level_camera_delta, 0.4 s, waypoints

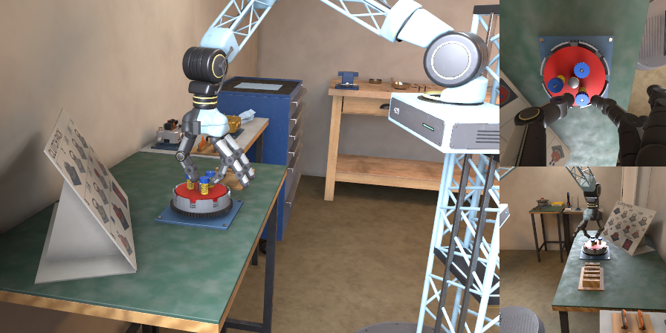R -102 387 1145, 0 100 0, 97 0 -26, 29, tips 0 -28 176, 30 114 165, 0 24 178, -30 115 164. Base. Camera 1353, 1 30 95, 100 -3 0

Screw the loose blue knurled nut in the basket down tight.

R500500502500418500501t500500500i500510493m500501500r500509493 B500500500
